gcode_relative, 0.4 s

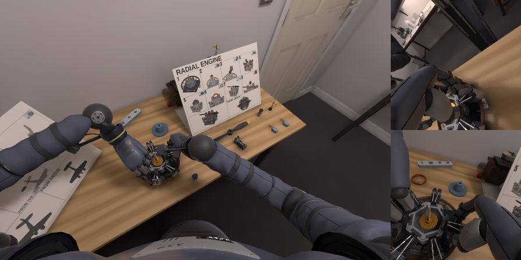R 405 89 68, -13 33 -93, 96 28 -3, 19, tips 15 29 124, 23 63 125, 7 63 125, -10 43 56, -22 42 51. L 347 191 87, 11 -12 -99, 76 65 0, 29, tips 15 -25 124, 24 -68 125, 6 -69 126, -10 -41 66, -22 -39 60. Base. Head 0 54. Camera 123 0 625, 58 0 -81, 0 -100 0

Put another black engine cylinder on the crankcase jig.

T1 G91 G1 X0.5 Y-0.3 Z-8.4 A-0.5 B-0.5 C0.0 S4.3
T1 M100 (thumb) -0.2 -4.0 2.1
T1 M100 (index) 0.2 1.7 1.0
T1 M100 (middle) 0.0 1.0 0.1
T2 G91 G1 X0.0 Y0.0 Z0.0 A0.0 B0.0 C0.0 S28.7
